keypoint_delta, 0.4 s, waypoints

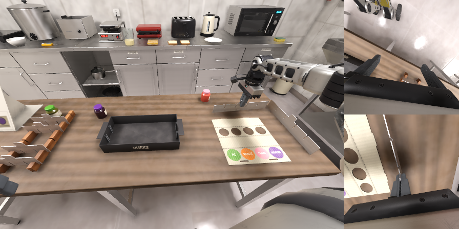R 360 423 516, 0 100 0, -12 0 99, 1. L -372 276 58, 0 100 0, -94 0 -35, 110. Base. Head -20 44. Camera 1335, 0 70 72, 100 0 0

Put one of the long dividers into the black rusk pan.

R490415497500500505501500496 L500500500 B500500500
